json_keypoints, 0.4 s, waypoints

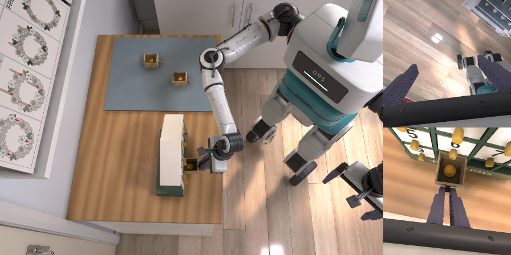R 578 -86 919, 30 -23 -93, -61 -79 0, 11. L 376 315 1184, 0 0 -100, 0 -100 0, 128. Base. Camera 801 175 2126, -23 -31 -92, -76 65 -3
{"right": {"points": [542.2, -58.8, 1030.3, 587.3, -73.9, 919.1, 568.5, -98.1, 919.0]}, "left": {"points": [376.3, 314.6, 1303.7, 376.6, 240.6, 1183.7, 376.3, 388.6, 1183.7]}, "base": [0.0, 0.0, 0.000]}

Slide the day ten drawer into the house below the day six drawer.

{"right": {"points": [574.5, -74.6, 1029.1, 614.9, -97.9, 918.1, 601.6, -112.8, 918.1]}, "left": {"points": [376.1, 315.0, 1303.0, 376.4, 241.0, 1183.0, 376.1, 389.0, 1183.0]}, "base": [0.0, 0.0, 0.001]}
